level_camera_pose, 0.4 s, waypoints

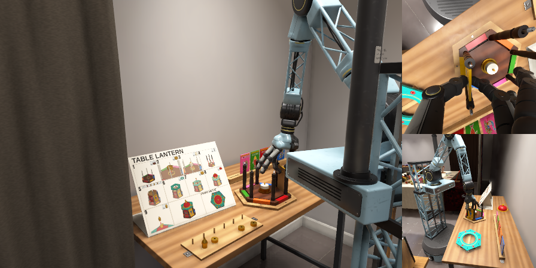R 370 449 1254, -10 99 -2, -99 -10 -10, 1, tips 0 -14 176, 30 103 172, 0 11 178, -30 103 172. Base. Camera 1377, 0 21 98, 100 2 0
R592612564490599498401490490001t500500500i500500500m500500500r500500500 B500500500

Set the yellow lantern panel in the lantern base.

R592613564490599498401489489000t500501500i500512492m500497499r500513492
